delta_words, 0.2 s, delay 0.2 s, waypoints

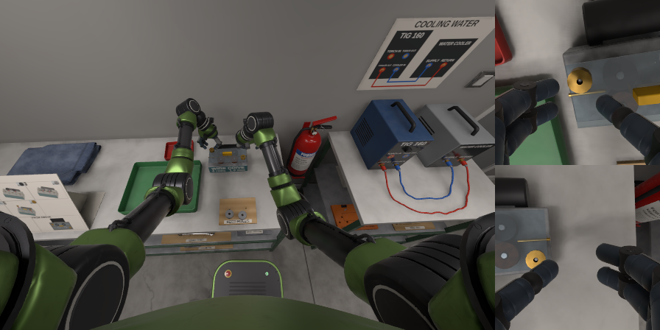R 18 679 542, 19 92 35, 97 -23 8, 33, tips 0 -26 145, 12 25 147, -12 25 147. L -189 729 582, -8 100 4, 97 9 -21, 32, tips 0 25 145, 12 -24 147, -12 -24 147. Base. Head 0 57. Camera 1724, 0 84 54, 100 0 0

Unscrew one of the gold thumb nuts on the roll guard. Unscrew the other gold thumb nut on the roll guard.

R left 39 down 49 near 4 tipnear 19 cw 9 tipleft 8 close 1t500500500i500500499m500500499 L right 2 down 1 away 3 tipnear 1 open 1t500500500i500500499m500500499 B500500500 E499499
